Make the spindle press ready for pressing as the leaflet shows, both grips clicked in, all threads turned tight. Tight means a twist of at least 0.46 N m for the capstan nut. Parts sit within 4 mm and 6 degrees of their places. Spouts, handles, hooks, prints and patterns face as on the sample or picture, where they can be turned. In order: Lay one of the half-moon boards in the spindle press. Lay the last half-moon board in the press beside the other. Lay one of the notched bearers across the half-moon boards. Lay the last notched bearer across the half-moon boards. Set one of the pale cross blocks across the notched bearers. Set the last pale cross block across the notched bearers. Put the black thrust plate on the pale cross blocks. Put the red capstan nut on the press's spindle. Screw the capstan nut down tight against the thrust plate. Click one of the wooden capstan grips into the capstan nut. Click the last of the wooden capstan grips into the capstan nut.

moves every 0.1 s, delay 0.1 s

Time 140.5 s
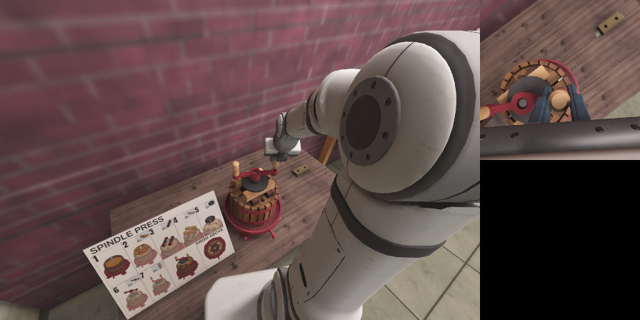C543 R533619377500591541600500499023e531513275

hold
hold
hold
R500504500
R500508500
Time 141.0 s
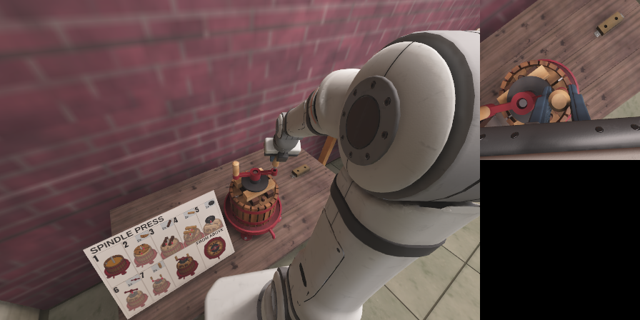C543 R533619377500591541600500499023e531513276

R500510501
R500509500
R500508500
R500507499
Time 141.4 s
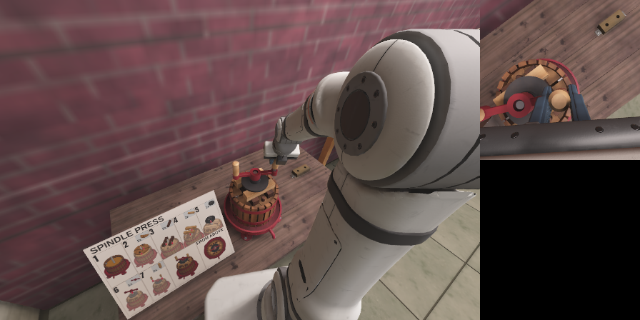C543 R533623377501591541600500499023e531513278

R500506500
hold
hold
hold
R500503500
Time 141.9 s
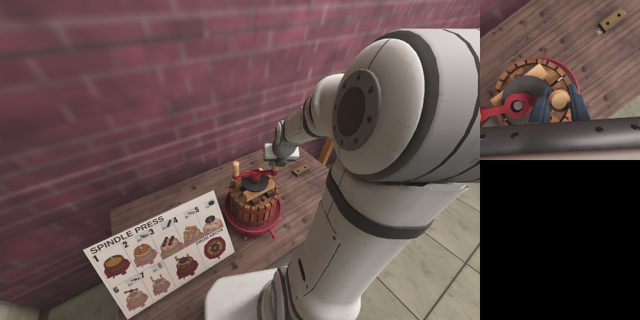C543 R533625377500591541600500499023e531514279

R500507500
R500509501
R500508501
R500511501
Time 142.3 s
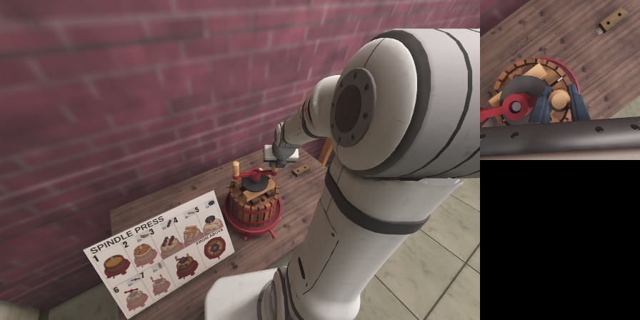C543 R533626377500591541600500499023e531514281

R500513502
R500513502
hold
R500508499
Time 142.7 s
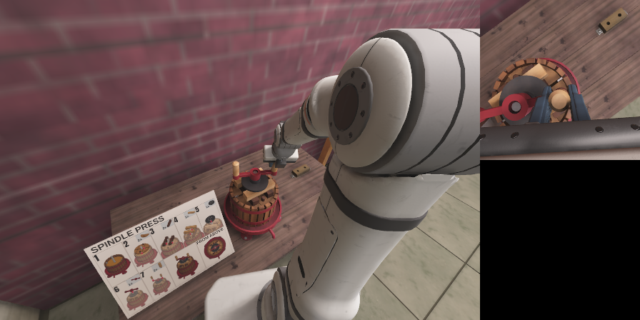C543 R533627378501591541600500499023e531514282

R501503496
R501502496
hold
hold
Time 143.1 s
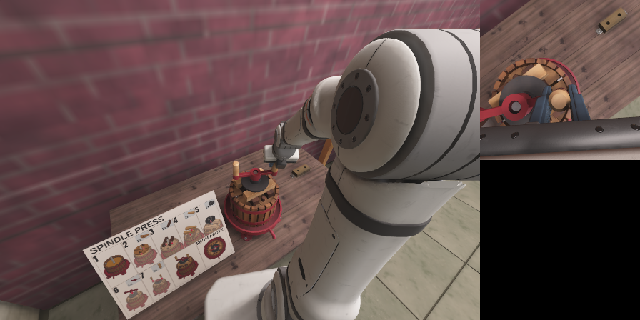C543 R533626377501591541600500499023e531514280

R500499498
R500498499
R500497500
hold
hold
R500498500
R500500500500500500513
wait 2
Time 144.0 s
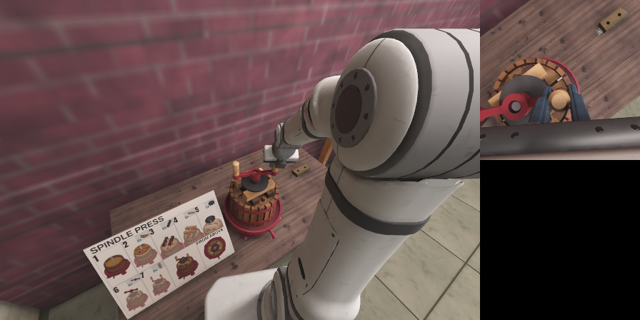C543 R533627377501591541600500499023e531514281

hold
hold
hold
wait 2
R500494498
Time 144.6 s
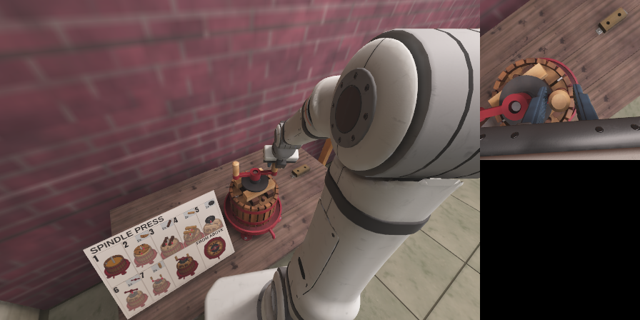C543 R533626377501591541600500499036e531514281

R500486496
R500475493
R500466491
R500458490
